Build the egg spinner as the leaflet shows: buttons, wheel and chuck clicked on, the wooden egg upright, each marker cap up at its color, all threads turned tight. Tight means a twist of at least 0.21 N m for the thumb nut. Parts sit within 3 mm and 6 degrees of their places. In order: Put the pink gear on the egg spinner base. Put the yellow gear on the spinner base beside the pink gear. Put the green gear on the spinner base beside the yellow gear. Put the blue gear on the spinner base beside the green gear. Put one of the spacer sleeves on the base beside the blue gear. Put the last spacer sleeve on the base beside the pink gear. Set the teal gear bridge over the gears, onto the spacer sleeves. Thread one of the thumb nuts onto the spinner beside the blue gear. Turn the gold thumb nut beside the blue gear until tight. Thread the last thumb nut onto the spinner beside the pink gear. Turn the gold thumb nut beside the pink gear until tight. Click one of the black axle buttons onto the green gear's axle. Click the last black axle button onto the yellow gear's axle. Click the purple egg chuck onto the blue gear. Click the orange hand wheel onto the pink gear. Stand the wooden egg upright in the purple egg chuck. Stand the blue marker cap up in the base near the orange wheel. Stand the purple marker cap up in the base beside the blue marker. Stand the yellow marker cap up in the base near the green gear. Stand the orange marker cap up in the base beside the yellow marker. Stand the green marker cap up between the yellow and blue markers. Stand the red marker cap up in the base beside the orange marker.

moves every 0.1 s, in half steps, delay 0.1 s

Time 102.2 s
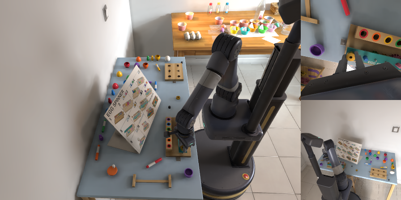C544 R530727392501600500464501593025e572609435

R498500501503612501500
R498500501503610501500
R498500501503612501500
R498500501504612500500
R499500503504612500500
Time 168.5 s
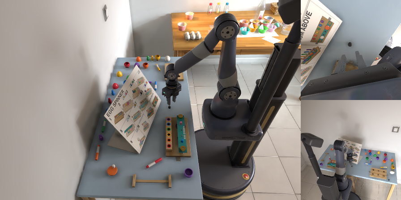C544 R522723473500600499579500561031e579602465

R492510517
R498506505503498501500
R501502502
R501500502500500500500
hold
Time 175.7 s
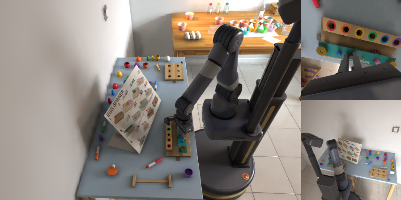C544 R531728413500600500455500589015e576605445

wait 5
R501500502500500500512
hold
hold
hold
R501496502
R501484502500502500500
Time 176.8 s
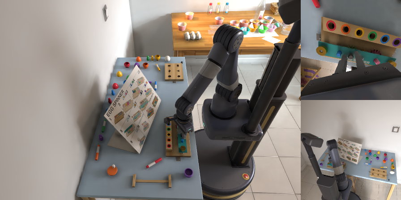C544 R531728413500600500455500589027e576605445

R501472506500504500500
R504466522500510500500
R505466544500516500500
R508470569500520500500
R512478592500524500504
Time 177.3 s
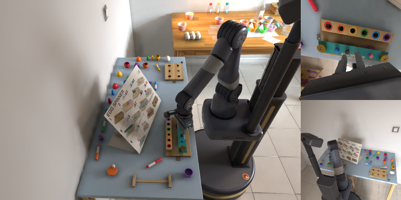C544 R532721418500600500462500592027e582602451

R514488609500526500500
R514496615502526499500
R514500619502528499500
R515500621503528501500
R515500621503526501500
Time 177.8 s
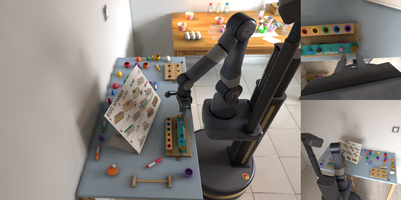C544 R536718447501600499485501599031e594600461

R514500619502526499500
R514500619502528499500
R513500622503528501500
R513500622503526501500
R515500621502526499500
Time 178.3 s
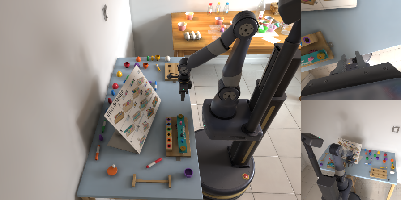C544 R540718479500600499511501599031e597600464

R515500621504526498500
R513500622504528498500
R512500620502528499500
R513502622503526501500
R515502621503526501500
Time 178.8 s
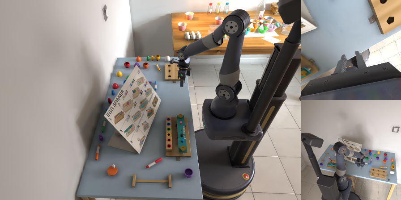C544 R544718512500600499536501593031e590601472

R514500619502526499500
R514500619502528499500
R513500622502528499500
R513500622502526499500
R514502619502526499500
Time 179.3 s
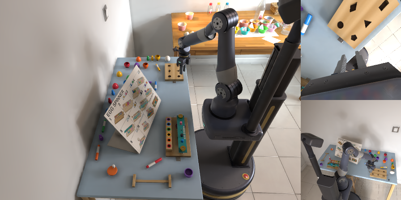C544 R548718544500600499559501581031e583605490

R514502619502528499500
R514502619502528499500
R514500619502526499500
R513502618502526499500
R514508609502526499500
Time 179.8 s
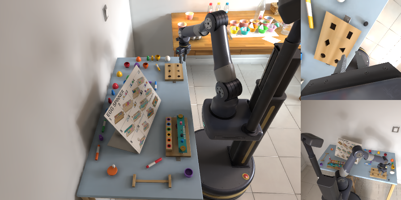C544 R552718577500600499577500563031e580616510

R511514594502524499500
R508520574503520501500
R505524548503514501500
R502524523502508499500
R502518508500504500500
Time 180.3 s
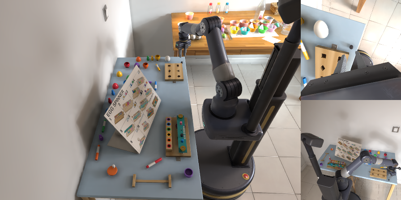C544 R555722600500600500588500547031e579629526

hold
hold
hold
hold
R501500497
R500498496
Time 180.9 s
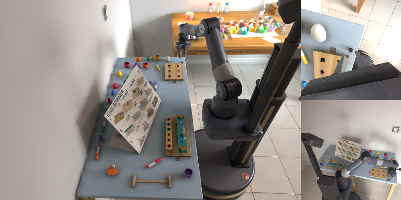C544 R555725601500600500589500545031e579631528

R500498496
hold
hold
R499502498
R499514498
R501530497
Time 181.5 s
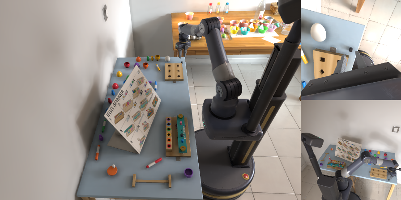C544 R555725600500600500589500545031e579630528

R501546497
R500554500
R500544500
R501524497
R501510497
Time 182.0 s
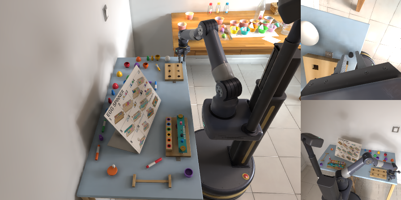C544 R555736601500600500589500545031e578635531

hold
hold
R500496500502500499469
hold
hold
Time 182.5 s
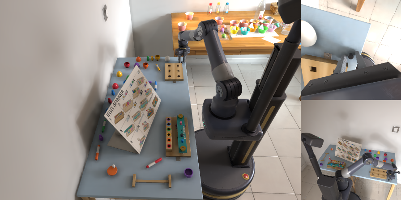C544 R555738601501600500589499545030e577635532

hold
hold
hold
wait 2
R500488496
R500474491500496500500
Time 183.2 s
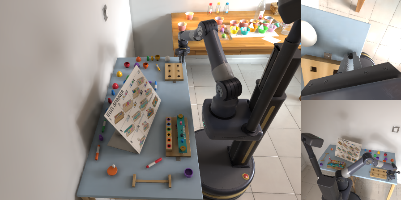C544 R555737601501600500589499545015e577635532

R499452483500490500500
R497434470500482500500
R494426450500476500500
R491432429498470501500
R488454408498468501500
